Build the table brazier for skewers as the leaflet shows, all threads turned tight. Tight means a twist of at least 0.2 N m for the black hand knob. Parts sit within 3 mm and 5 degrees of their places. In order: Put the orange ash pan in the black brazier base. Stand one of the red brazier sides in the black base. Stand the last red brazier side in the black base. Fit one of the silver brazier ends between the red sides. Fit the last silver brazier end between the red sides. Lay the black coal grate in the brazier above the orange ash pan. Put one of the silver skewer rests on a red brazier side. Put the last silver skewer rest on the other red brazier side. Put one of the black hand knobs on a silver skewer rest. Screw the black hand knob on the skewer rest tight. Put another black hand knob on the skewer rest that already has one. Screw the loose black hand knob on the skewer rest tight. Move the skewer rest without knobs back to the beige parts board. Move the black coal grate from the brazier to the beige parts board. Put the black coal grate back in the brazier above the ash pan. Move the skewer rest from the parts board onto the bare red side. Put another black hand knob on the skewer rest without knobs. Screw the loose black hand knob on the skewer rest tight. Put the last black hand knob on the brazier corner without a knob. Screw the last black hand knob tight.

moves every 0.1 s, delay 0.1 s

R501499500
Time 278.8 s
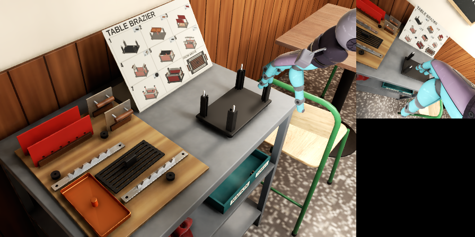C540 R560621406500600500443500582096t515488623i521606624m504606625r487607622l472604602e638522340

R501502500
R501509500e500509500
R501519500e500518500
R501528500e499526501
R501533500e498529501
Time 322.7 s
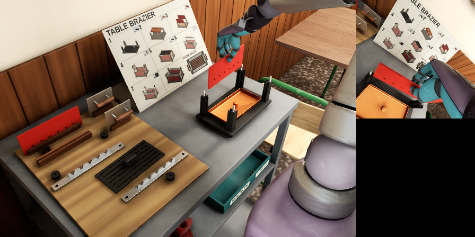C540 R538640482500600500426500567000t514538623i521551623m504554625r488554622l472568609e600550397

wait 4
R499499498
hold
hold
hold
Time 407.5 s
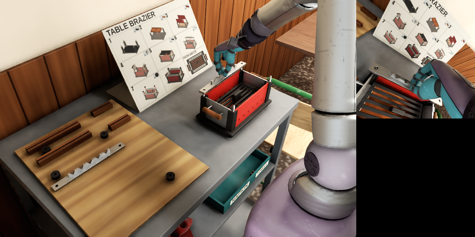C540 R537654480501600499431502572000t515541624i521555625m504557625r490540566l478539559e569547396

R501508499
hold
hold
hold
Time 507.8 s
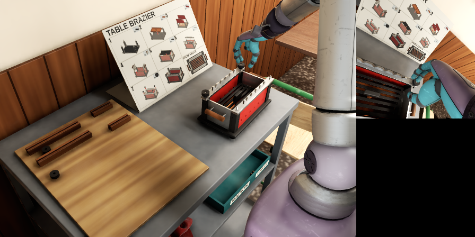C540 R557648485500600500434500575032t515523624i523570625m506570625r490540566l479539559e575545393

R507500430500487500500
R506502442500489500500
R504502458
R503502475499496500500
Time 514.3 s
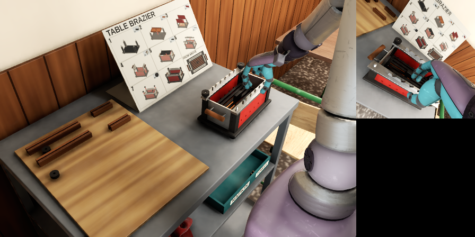C540 R560655461500600500423500564035t515522624i524572626m506572626r490540567l478539560e578542384

R500512499
R501511499
R501509499
hold
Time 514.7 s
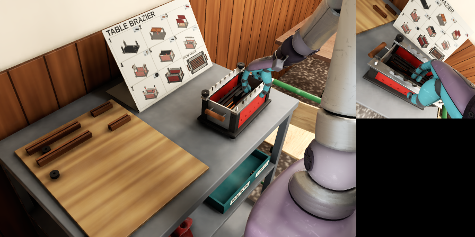C540 R560659462500600500423500564035t515522624i524572626m506572626r490540567l478539560e579543388

hold
hold
hold
Rt500505500i500494500m500494500
hold
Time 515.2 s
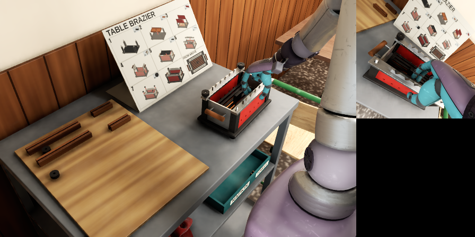C540 R560660462500600500423500564035t515522624i524572626m506572626r490540567l478539560e579543388

Rt500505500i500494500m500494500
Rt500504500i500494500m500494500
Rt500504500i500494500m500494500
Rt500504500i500494500m500494500
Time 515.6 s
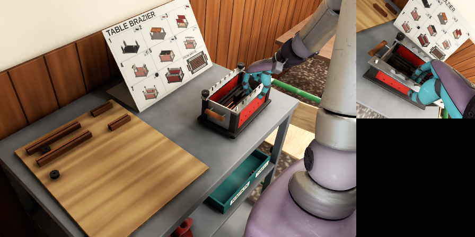C540 R560660462500600500423500564021t515528624i524564626m506564626r490540567l478539560e579543388

Rt500502499i499498499m500498499r500500499
Rt500509497i499496498m500496497r500500498l501500498
Rt501516495i498493497m499493496r500500497
Rt501517495i499492497m499492496r500500497l501500497
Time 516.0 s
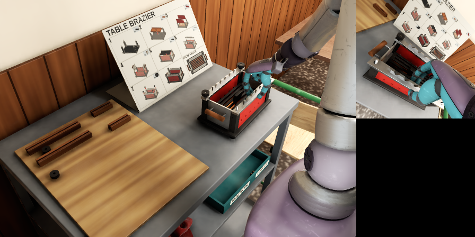C540 R560660462500600500423500564018t515529624i524562625m506562625r490540565l479539559e579543388

Ri499491498r500500497l501500497
Rm500492497r500500497
Rr500500497l501500498
Rr500500497l500500498
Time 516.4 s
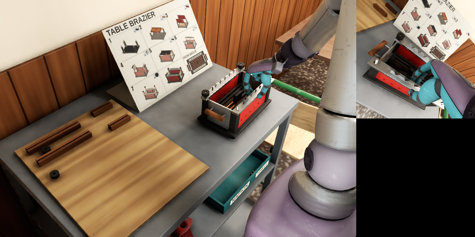C540 R560660462500600500423500564017t515529624i524561626m506562625r491540561l480539555e579543388

hold
Rt502516495r500500497l500500498
hold
hold
R500500499r499501498l500501499
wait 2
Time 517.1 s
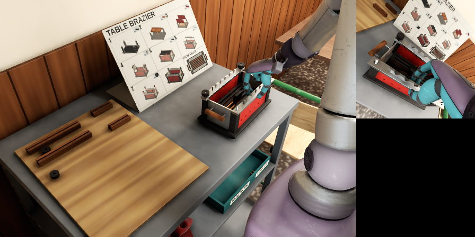C540 R560660462500600500423500564017t515530624i524561626m507562625r490541557l479540552e579543388

R500496499i498492497r500502499l500501499
R500492499
R500488499
R501486500
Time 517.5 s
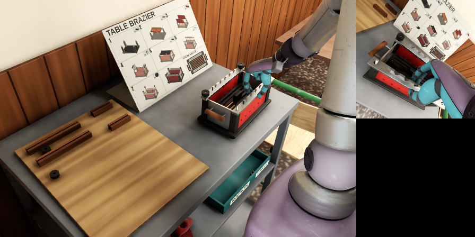C540 R560659461500600500423500564017t515530624i523562625m507562625r490542556l478541551e579543387

R501485500
R501483499
R501482499
R501481499
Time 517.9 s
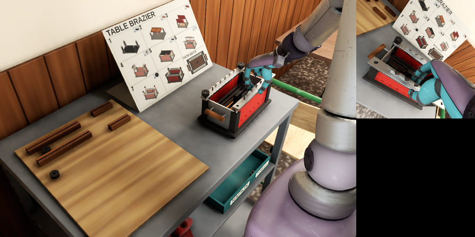C540 R560654462500600500423500564017t515530624i523562625m507562625r490542556l478541551e578541384

R500485499
hold
hold
hold
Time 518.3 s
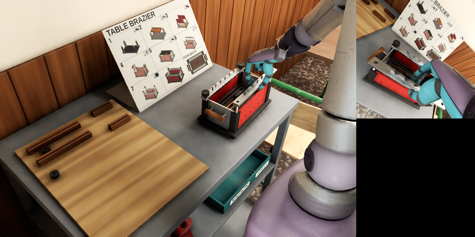C540 R560651461500600500423500564017t515530624i523562625m507562625r490542556l478541551e578541381

hold
R490494497
R478490494
R458489489
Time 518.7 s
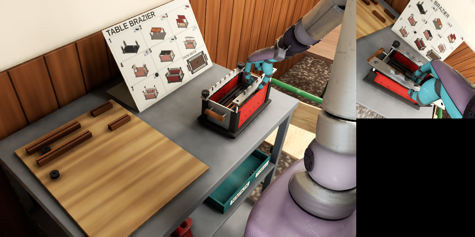C540 R558650461500600500423500564017t515530624i523562625m507562625r490542556l478541551e577540380

R442491486500501500500
R431495483
R426497481
R424498481500501500500
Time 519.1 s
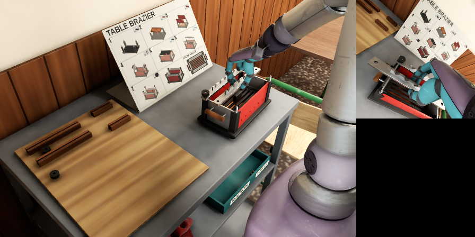C540 R539648456500600500423500564017t515530624i523562625m507562625r490542556l478541551e574539375

R423499481
R423499481500501501500
R423499481500502501500
R422499480
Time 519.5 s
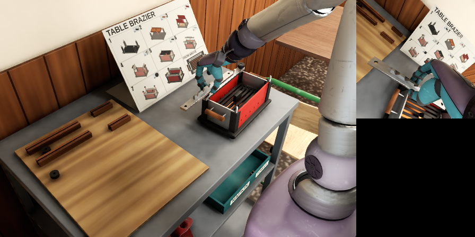C540 R516648450500600499424501565017t515530624i523562625m507562625r490542556l478541551e569539375

R422499480
R422499480500501501500
R423498481
R423498481500502501500
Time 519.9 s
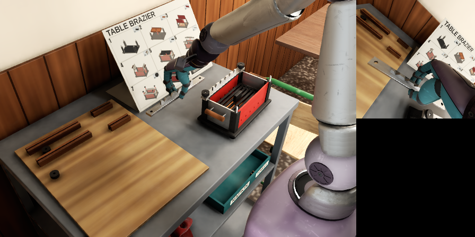C540 R492648444500600499425501566017t515530624i523562625m507562625r490542556l478541551e559541375

R423498480
R423499480
R423499480501501501500
R423499481501501501500e445522482
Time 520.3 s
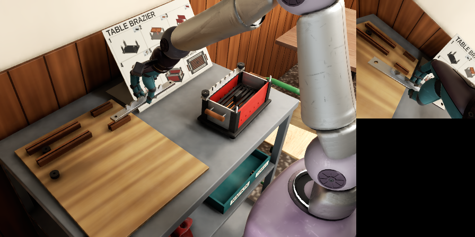C540 R469648438500600499426500567017t515530624i523562625m507562625r490542556l478541551e543545372

R423499480
R423498480500501501500t500516495i500492497l500501500
R423498480500501501500
R424499481500502501500
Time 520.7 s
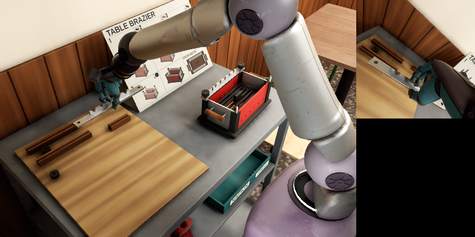C540 R445648432499600499427500568017t515530624i524561625m507562625r490543556l478542551e527553367

R425499482
R431499482
R440499485
R453499488
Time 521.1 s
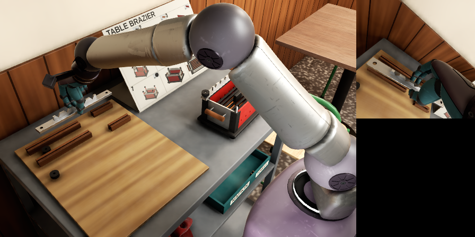C540 R422648427499600499427500569017t514530624i524561625m507562625r490543556l478542551e514565363

R466500491t502516496
R479506494
R488513497
R495520498
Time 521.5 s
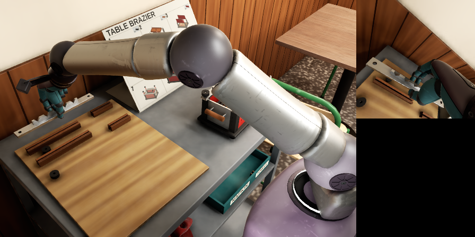C540 R413650424499600499427500569017t515529624i524561625m507562625r490543556l478542551e508571363

R499523499
R501524500
R502525500
R502525500500501501500
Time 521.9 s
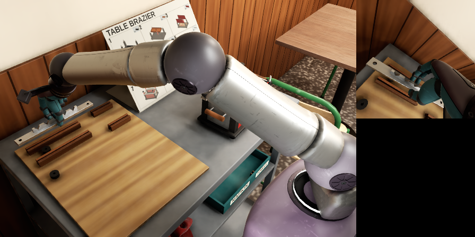C540 R413657424499600499427500569017t515529624i524561625m507562625r490543556l478542551e506574363

R502524500
R502524500t503516495
R502524500
R502524500500500500500
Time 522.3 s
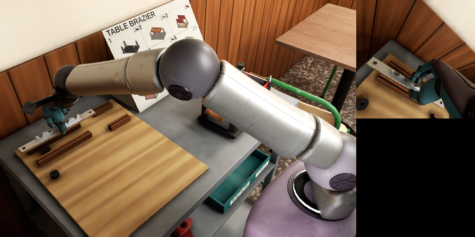C540 R413665424498600499428499569017t516530624i524561625m507562625r490543556l478542551e504577364

R502525500
R501524500
R501522500
R501516500
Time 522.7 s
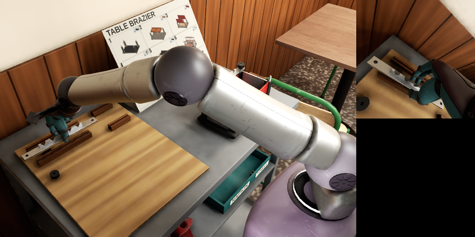C540 R413673424499600499428499569017t516530624i525562625m507562625r490543556l478542551e502581364

hold
hold
hold
hold
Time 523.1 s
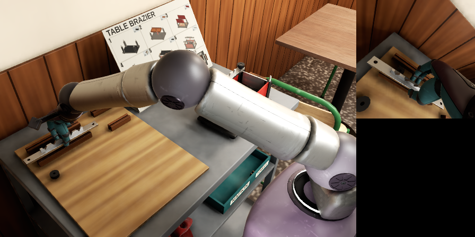C540 R413675424498600499428499569017t516530624i525562625m507562625r490543556l478542551e501582364

hold
hold
R502498500
hold
hold
R502498500
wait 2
R501502500500501499500
R501505500500501497500
R501507500
R501507500500501498500
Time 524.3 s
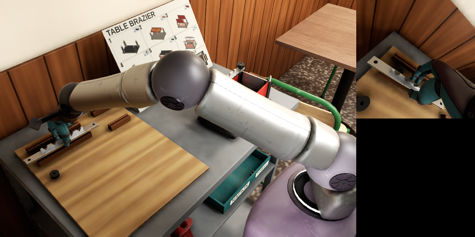C540 R413676424500600499428500570017t516530624i525562625m507562625r490543556l478542551e500583364

hold
hold
hold
hold
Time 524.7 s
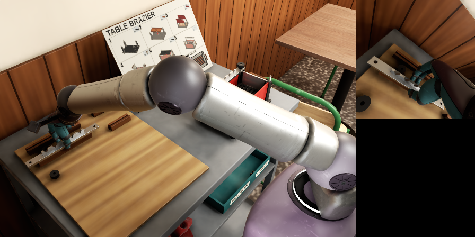C540 R413678424501600499429501570017t516530624i525562625m507562625r490543556l478542551e500584364

R502499500t501512497i498494499m499494498
Rt500504499i499498499m500498499
Rt500499500i500501500m500501500
R501499500t500497500i501503500m500503500
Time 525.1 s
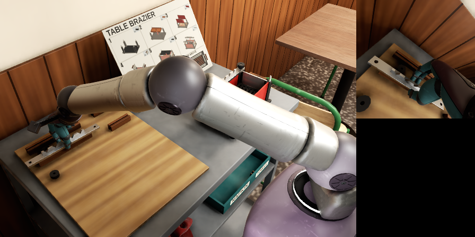C540 R413678424501600499429501570019t516528624i524563625m507563625r490543556l478542551e500584364

Rt500495500i501505500m500505500
Rt500493500i500508500m500508500r500500503l501498502
Rt500496500i499506500r500499504l500499503
Rr500498507l501498506
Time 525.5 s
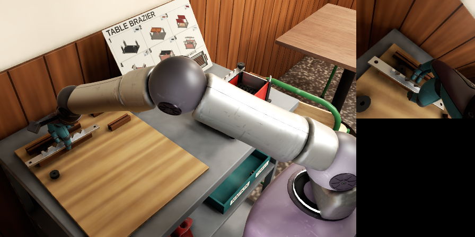C540 R413678424501600499429501570033t516522624i524570625m506570626r490542558l478540553e500584364

Rm500501500r500499504
Rr500500504l500500502
R502496500r500500502l500500502
R502487500r500500502
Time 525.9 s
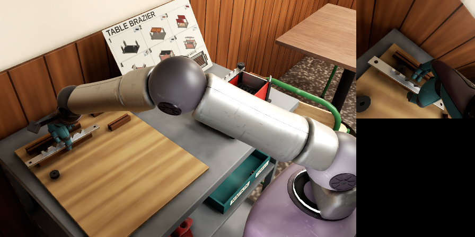C540 R413678424501600499429501570034t516522624i524571625m507571626r490541564l478540557e500584364

R502475500r500500502
R501460500r500500502l500500501
R502448500r500499501l500500501e512479495
R505437501e516474495
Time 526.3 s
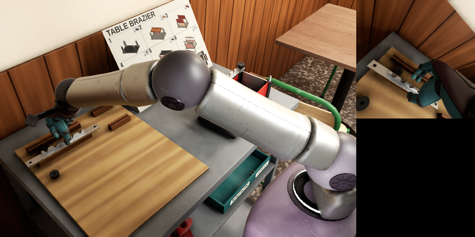C540 R413669424501600499429501570034t516522624i524571625m507571626r490541566l478539559e502580363

R511432503e520470495
R527441508500499500500
R545455514
R561473519500499500500
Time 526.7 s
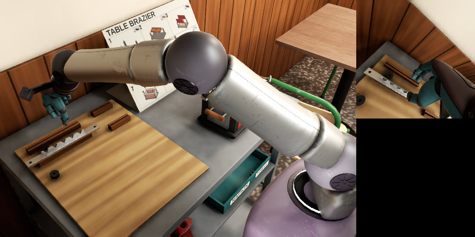C540 R419651426501600500429501570034t516522624i524571625m507571626r490540566l478539559e510569362

R570486522500499500500
R574494523500498500500
R575498523
R576499523500498500500
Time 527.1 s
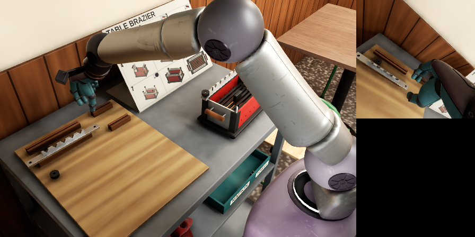C540 R440647434501600500428501569034t516522624i524571625m507571626r490540566l478539559e523556366

R576499523
R576499523500498500500
R575499523
R575499523
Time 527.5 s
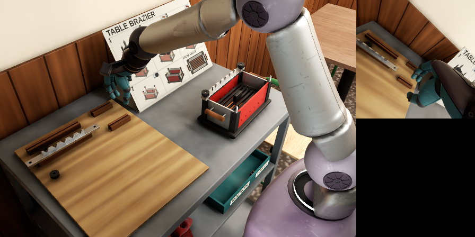C540 R462647441501600500426501568034t516522624i524571625m507571626r490540566l478539559e538548372

R575500523500499500500
R575499523500498500500
R576499524
R576499524500498500500
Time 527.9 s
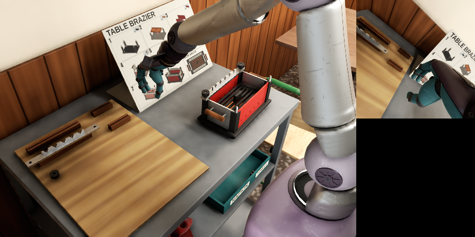C540 R482647448501600500426501567034t516522624i524571625m507571626r490540566l478539559e549544377

R576500523
R575500523500498500500
R575500523e532497505
R575500524e528498505
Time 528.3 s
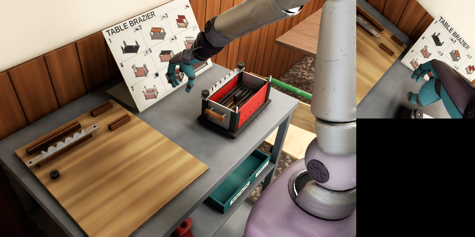C540 R505648456500600500424501565034t516522624i524571625m507571626r490540566l478539559e563542380

R576501524500498501500e524499506
R576503524e522501509
R575506523
R572512522500498500500
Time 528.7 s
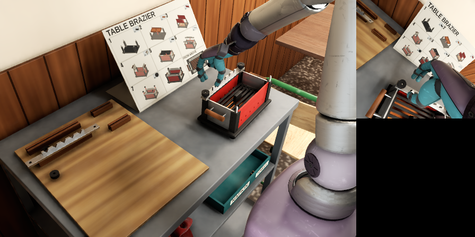C540 R530648464500600499423500564034t516522624i524571625m507571626r490540566l478539559e572542383

R567517520
R553522516
R537524511
R521519505
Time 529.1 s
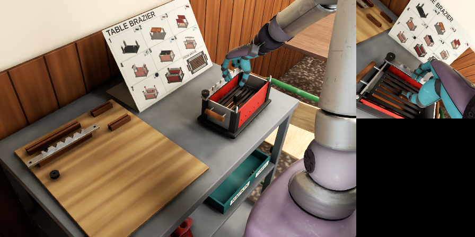C540 R547654470500600499422500563034t516522624i524571625m507571626r490540566l478539559e577544390

R510512502
hold
hold
hold
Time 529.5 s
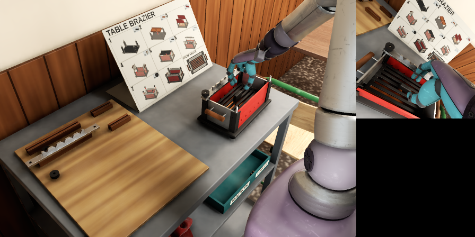C540 R550657471500600499422500563034t516522624i524571625m507571626r490540566l478539559e578545393

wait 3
R500499499
R499499499
hold
hold
R500500499
hold
hold
R501504498t499505500i500495500m500494500
R501508498501500500500
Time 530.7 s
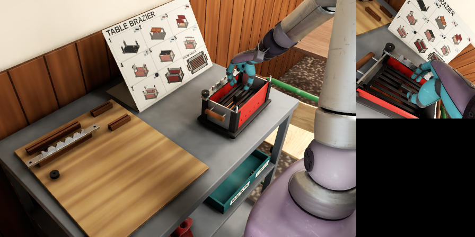C540 R549658471500600499422500563034t516522624i524571625m507571626r490540566l478539559e578545393

R500512498t500505500i500495500
R500515498t500504499m500498499
R501517499t501511498i499495499m500495498r500500498l501500498
R501518499t500501500i500500499m499500500r499500500l501500500
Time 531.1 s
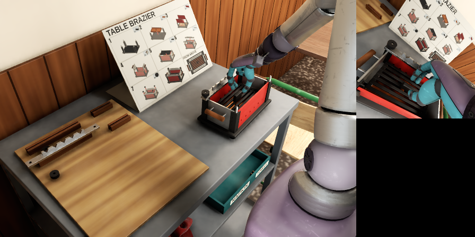C540 R549662471500600500422500563019t515530624i523564625m506564625r490540565l478539559e579546396

R501518499t500498501i500501500m500501501r500500501
R500517499
R500512499
Rm500502500
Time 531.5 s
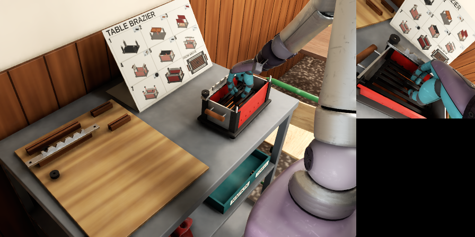C540 R550667470500600501423499563020t515529625i524565625m506563625r490540566l479539559e581548399

Rm500503500
Rm500503500
Rm500504501
hold
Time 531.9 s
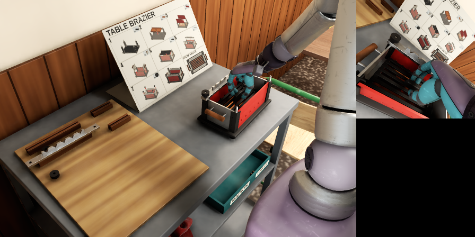C540 R550667470499600502423498563021t515529625i524565625m506563625r490540566l479539559e582548399

Rt501508500i498494500m498500501
Rt501511500m497493501
Ri498494500
Ri499493500
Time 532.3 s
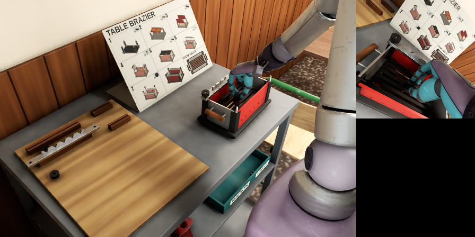C540 R550668470499600501422499563009t516536625i522560626m504560627r490540566l479539559e582549400

Rt500506499i499493500m499496500
Rt500510497m499496499
Rt500513496i500493499m499495500
Rt500515495i500490498
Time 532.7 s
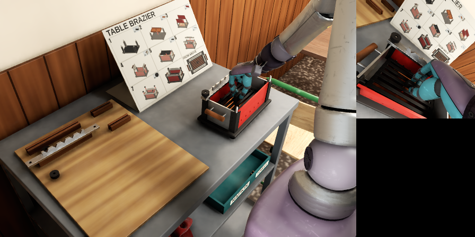C540 R549668471500600501422500563008t515536625i521558627m502558627r490540566l479539559e581549400

Rt500517494m500494499
Rt500518494i499490497m500493499
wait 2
R501493499
R502485498
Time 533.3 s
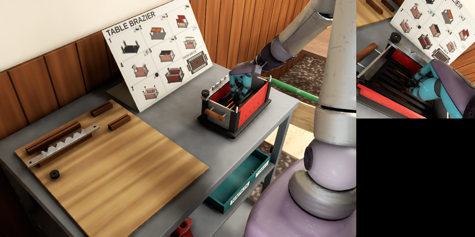C540 R549668471500600500422500563007t515536625i522558627m500558629r490540566l479539559e581549400

R502479498
R502475498
R501479498
hold
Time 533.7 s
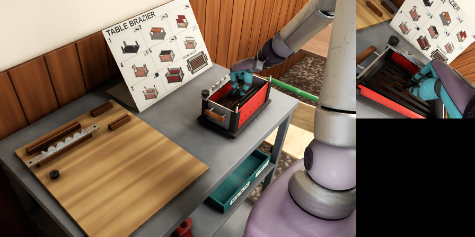C540 R550663470500600500422500563007t515537625i522558628m500558630r490540566l479539559e580546395

hold
hold
hold
hold
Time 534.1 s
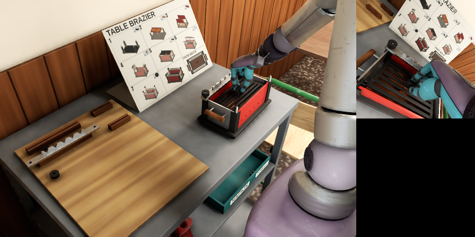C540 R550661470500600500422500563007t515537625i522558628m500558630r490540566l479539559e579546394

hold
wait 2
R501487499
R500476499
R499463498
